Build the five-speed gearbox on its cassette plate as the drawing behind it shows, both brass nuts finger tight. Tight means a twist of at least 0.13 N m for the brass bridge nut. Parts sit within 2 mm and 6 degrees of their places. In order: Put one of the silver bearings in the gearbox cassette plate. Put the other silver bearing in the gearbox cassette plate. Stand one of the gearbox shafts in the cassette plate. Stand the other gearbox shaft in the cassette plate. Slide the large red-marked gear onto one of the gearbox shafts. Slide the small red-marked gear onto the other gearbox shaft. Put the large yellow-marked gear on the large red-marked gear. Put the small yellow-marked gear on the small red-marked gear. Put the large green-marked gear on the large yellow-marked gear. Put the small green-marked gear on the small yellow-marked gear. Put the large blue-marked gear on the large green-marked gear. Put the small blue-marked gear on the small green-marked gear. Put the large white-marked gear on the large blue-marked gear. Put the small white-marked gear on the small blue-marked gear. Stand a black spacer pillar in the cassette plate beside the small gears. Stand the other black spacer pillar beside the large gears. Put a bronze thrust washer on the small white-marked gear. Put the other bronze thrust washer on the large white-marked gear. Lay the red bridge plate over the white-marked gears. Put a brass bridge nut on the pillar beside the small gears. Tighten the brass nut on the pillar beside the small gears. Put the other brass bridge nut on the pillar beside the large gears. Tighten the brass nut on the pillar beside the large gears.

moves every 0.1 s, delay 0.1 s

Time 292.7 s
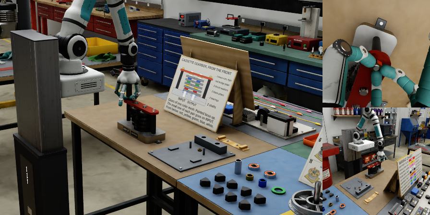C517 R465666814500600500600500505013t500485631i611464630m508512632r492512632l390464631e437511781

hold
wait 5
R500499499500522500500
R500499499500544500500
R500499499500551500500
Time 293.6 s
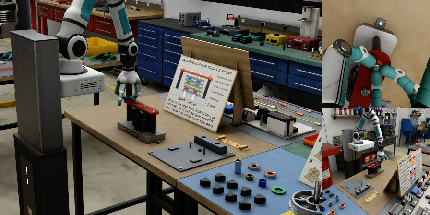C517 R465666814500600500600500492013t500485632i610464630m508512632r492512632l391465631e437511781

R500499499500551499500
R500499499500546499500
R500499499500538500500
R501499499500533500500
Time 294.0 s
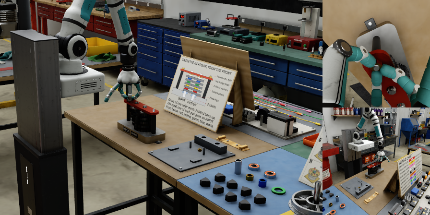C517 R465666814500600500568500426013t500485632i610464630m509511632r493512632l391465631e437511781

R500499499500530500500
R500499499500528500500
R500499499500526500500
R500499499500524500500
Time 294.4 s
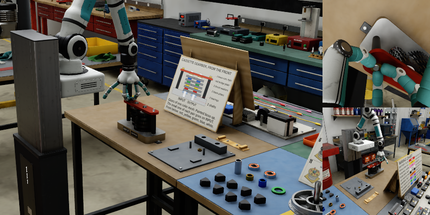C517 R465666814500600499527499404013t500485631i610464630m510510632r494513632l391465631e437511781

R501499499501523500500
R501499499501523500500
R501499499500521499500
R501499499500514500500
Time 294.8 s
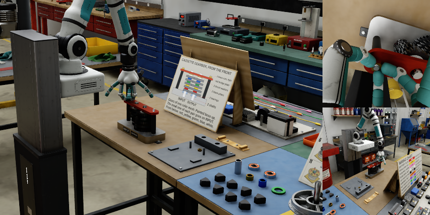C517 R465666814499600500492500400014t500485632i610464630m512510632r495513632l391465631e437511780

R502499499500506500500
hold
hold
Rt500514488m488489489r506487489
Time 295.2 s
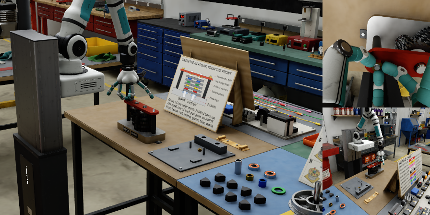C517 R465665814500600500480500402014t500485632i610464630m513509633r496513631l391465631e437511781

Rt500506496i501500500m494496496r502494496l499500499
Rt500499500i499500500m499500500r500501500l500499500
Ri499500500m500501500l499500500
Rt500499500m501501500r500501500l499500500
Rt500499500m502501500l501500500
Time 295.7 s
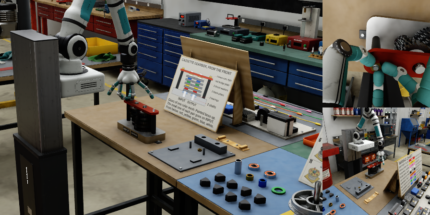C517 R465665814500600500479500402016t500484632i608465632m513510633r494515632l390464630e437511780

Rt500497500m502502500r499501499l501500500
Rt500493500i503499498m503506500r496505499l500500499
Rt500494500i501500500m501506500r493505500l499500500
Rt500497500i504499498m499506500l500500501
Rr496500501l497499498
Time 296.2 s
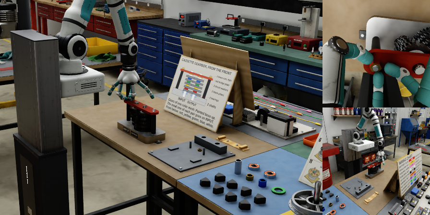C517 R466665814500600500480500402026t500478632i610464631m516514633r491518631l391465631e437511781

hold
Rm499501500l498500499
Rl499500500
Rl499500500
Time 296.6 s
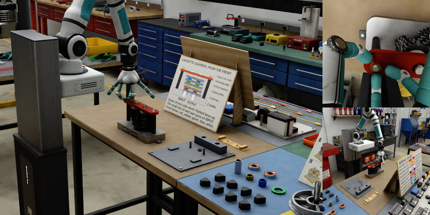C517 R465665814500600500480500402029t500477632i612464629m514518633r487518632l388464629e437511781

hold
R500489498500499500500
R502476496500497500500
R508471490500489500500
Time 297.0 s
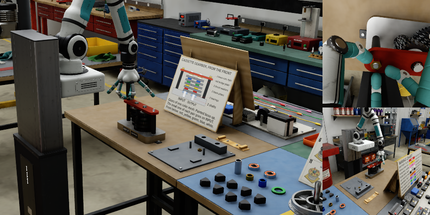C517 R466662814500600500481500402029t500477632i612464629m513518633r487518632l387464629e436510779

R514473484500478500500
R521482479500470500500
R525491476500465500500
R526499475500463500500
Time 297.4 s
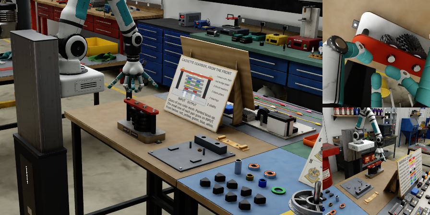C517 R473653807500600500517500401029t500477632i612464629m513518633r487518632l387464629e431505769

R526503475499462500500
R526505474499462500500
R526505474500462500500
R525505474500462500500
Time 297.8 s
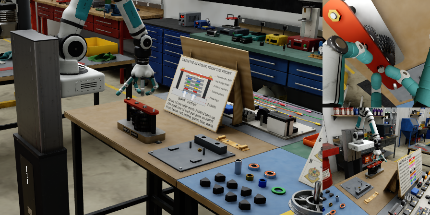C517 R484654796500600500568500426029t500477632i612464629m513518633r487518632l387464629e436506766

R525505475500462499500
R526504475500462499500
R526505474499462499500
R526505475499462499500
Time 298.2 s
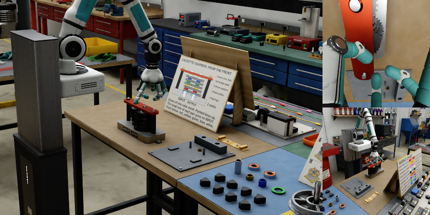C517 R496657785500600500597500475029t500477632i612464629m513518633r487518632l387464629e443508764

R525505475500462500500
R525505475500463500500
R525505475500463499500
R525505475500462499500
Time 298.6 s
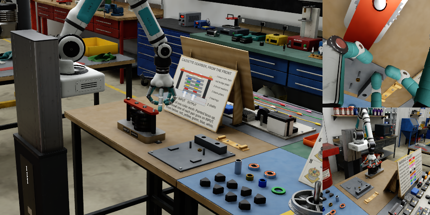C517 R507659775500600500595500531029t500477632i612464629m513518633r487518632l387464629e451512760

R525504475499462500500
R525504475499462500500
R525505475500462499500
R525505475500462499500
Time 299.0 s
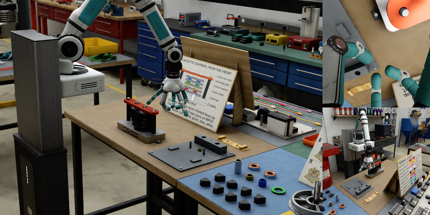C517 R519662764500600500562500578029t500477632i612464629m513518633r487518632l387464629e459516756

R525505475500462499500
R525505475500463500500
R525505475499463500500
R525505475499462499500
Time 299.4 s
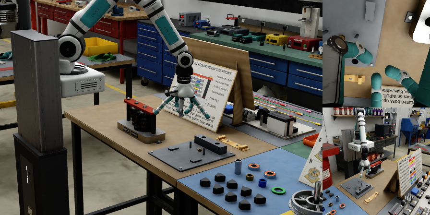C517 R530664753499600501510499600029t500477632i612464629m513518633r487518632l387464629e466521751

R525506475500462499500
R525510476500463499500
R524516476500463499500
R521525479500468500500
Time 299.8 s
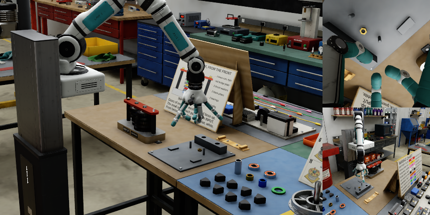C517 R542668742500600500454500589029t500477632i612464629m513518633r487518632l387464629e474528746

R516533484500475500500
R509532491500485499500
R502525496
R499516499499499499500
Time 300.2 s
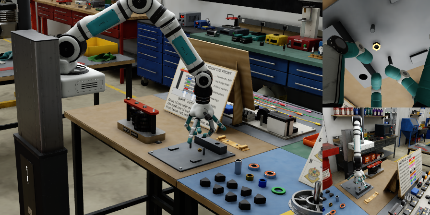C517 R548682736499600501429499570029t500477632i612464629m513518633r487518632l387464629e483540742

R499508500
R499503501
hold
hold
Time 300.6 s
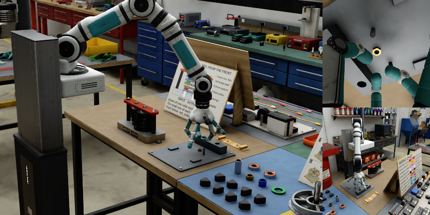C517 R548686736500600500428500570029t500477632i612464629m513518633r487518632l387464629e485543742

hold
hold
R498498501
R498498502
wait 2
